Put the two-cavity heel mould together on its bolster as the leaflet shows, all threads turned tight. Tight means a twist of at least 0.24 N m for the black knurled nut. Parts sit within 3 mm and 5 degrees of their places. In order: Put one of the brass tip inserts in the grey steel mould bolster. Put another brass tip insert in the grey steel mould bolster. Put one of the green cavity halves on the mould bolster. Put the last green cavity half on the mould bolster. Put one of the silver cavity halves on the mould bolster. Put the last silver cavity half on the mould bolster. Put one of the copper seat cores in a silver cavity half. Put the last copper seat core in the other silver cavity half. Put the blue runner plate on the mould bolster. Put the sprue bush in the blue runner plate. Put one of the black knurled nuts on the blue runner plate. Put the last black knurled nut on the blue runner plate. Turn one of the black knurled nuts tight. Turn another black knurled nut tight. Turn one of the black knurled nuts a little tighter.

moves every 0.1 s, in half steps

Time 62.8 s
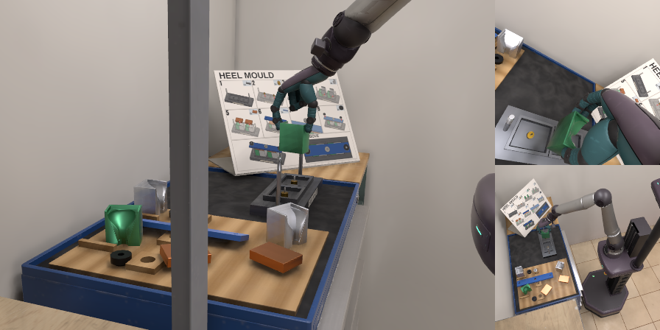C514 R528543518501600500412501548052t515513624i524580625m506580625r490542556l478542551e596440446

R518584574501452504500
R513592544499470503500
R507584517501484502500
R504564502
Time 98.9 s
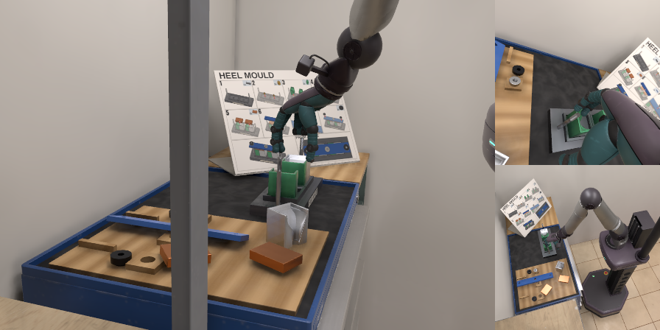C514 R524549482495600499430498571071t515504624i523590625m506590625r490540566l479539559e568418437

R493500438501408497500
R494500440501410497500
R494500444501414497500
R495504448499418498500
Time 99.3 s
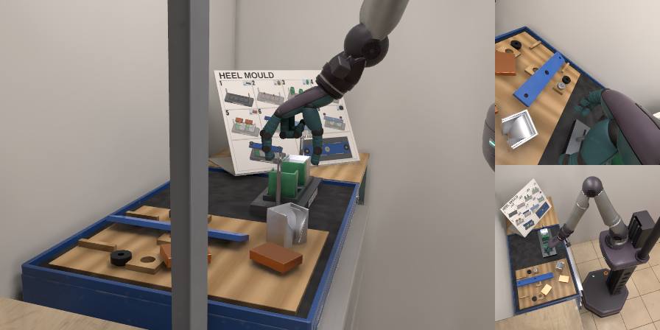C514 R523549471498600498403498524071t515504624i523590625m506590625r490540566l479539559e580417451

R496506450499420498500e535520561
R495510448502418499500e501520535
R496516443502414499500
R495526441502414499500
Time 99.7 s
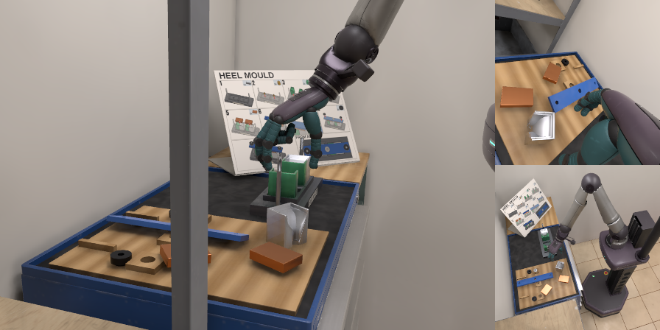C514 R522550462499600499402499480071t515504624i523590625m506590625r490540566l479539559e583420458

R497538445502418499500
R500548460502440499500
R501550476501464502500
R502536489500484500500
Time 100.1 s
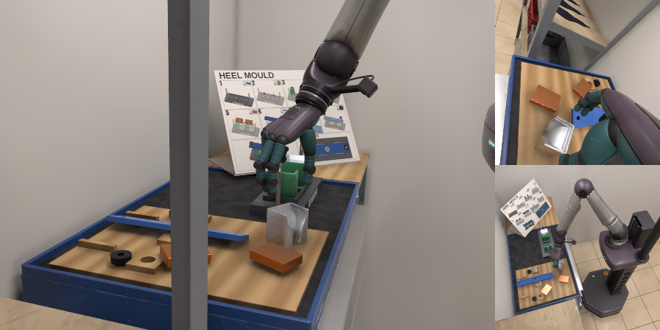C514 R521558453500600500421500438071t515504624i523590625m506590625r490540566l479539559e574426462

R502518496
hold
hold
hold
